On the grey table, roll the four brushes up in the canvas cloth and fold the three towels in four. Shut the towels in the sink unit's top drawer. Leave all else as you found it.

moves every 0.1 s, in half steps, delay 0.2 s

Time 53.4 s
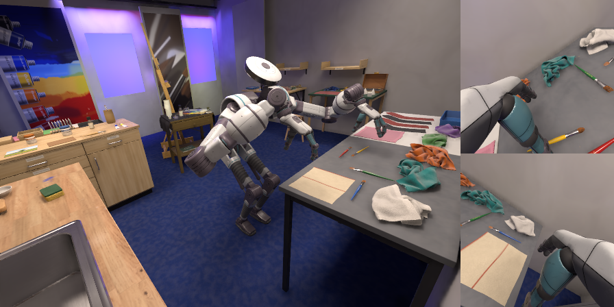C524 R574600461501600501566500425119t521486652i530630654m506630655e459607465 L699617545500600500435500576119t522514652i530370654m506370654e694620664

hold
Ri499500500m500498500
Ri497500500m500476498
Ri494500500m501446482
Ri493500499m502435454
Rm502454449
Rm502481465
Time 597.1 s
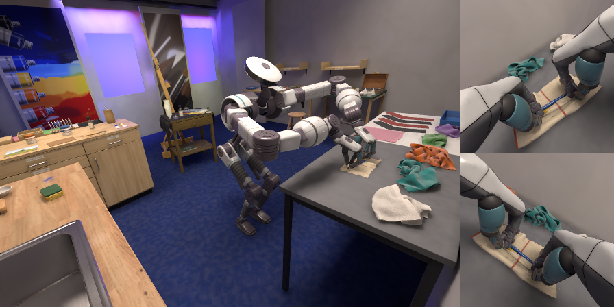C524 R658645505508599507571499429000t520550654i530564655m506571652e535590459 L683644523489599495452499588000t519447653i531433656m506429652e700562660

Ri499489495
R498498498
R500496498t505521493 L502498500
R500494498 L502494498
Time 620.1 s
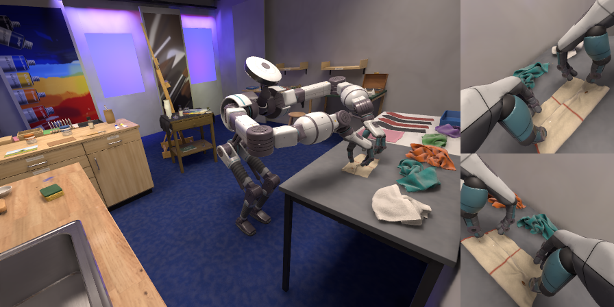C524 R661636492503600508583502444025t521535654i530583655m506579655e530583458 L692636520491600497459499591029t521471653i530422655m506421655e700562659

R508502497502506498500t500505498i500495498m500497499 L499504488498494502500t500493498i500506498m500505499
R508502497500506498500t500501500i500498500m500499500e506496500 L499504488t500499500i500500499m500501500
R510502497500506498500t500501500 L499504490500496502500t500496500i500499500
R512504497i500501500 L499502488500496500500t500495499i500502499m500501499
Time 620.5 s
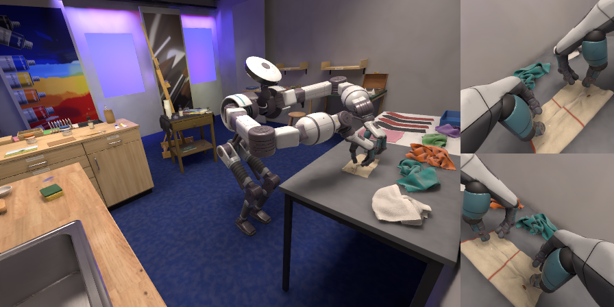C524 R663637492504599509580502441013t522542653i530574654m506575654e531584458 L692636518490599496455499589014t522461653i530428654m506426654e700563657

R510504497502504498500 L499502488498496500500t501486496i500509498m500505498
R510504497502506498500 L497504488498496502500t500501500i500498500m500499500e501496490
R510504499500506498500 L497502488500494502500t499504502i500495502e501494488
R510502499500506500500 L499502488m500497501e501496486
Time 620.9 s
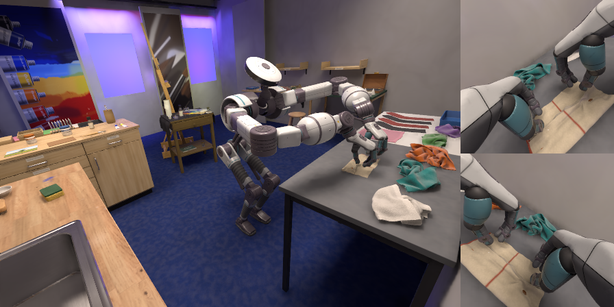C524 R665638491506599510578502438013t521541653i530575654m506575655e533584458 L692637515489599495453499588002t522453651i530432653m506428653e701563654

R508506497500506500500 L499504488500496500500t500502501e501500486
R510502495500504498500 L501502488498496502500e501500490
R508504497500504498500 L499502490498494502500e501500492
R506500498 L499502490
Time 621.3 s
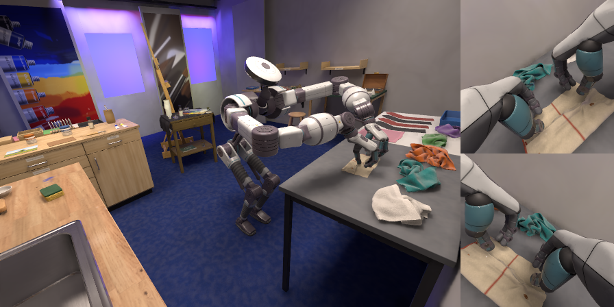C524 R667638491507599510576501435013t521541653i530575654m506575655e535584459 L692638513489599495450499587014t521459653i530425655m506425654e701562652

R504502500500504500500 L498504494500498500500
R504500498 L500500494
hold
hold
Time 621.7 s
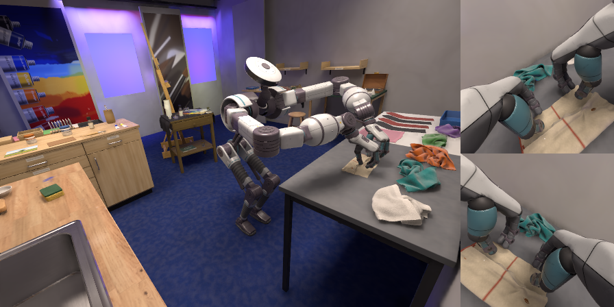C524 R669639490508599510574501433013t521541653i530575654m506575655e536585459 L691638511488599494448499585013t521459653i530425655m506425654e701562650

hold
R502508500 L500508500
R502516498 L500516500
R502522498 L502522498
R500520498 L502522498
